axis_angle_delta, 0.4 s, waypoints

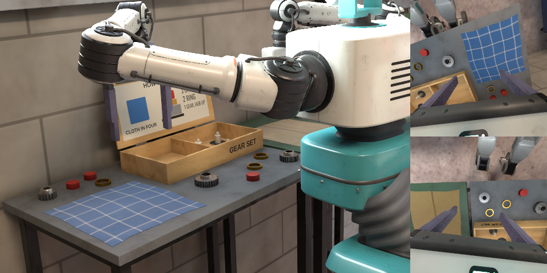R 420 -130 141, 0 0 -100, 0 100 0, 128. L 444 308 160, 0 0 -100, 0 100 0, 128. Base. Camera -668 921 486, 78 -56 -27, -59 -81 -5

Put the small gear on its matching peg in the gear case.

right position: -3.8 -0.1 -3.4; rotation: 0.06 -0.70 0.72 12.6; gripper: 8.8
left position: 0.0 0.0 0.0
base: 0.0 0.0 0.0
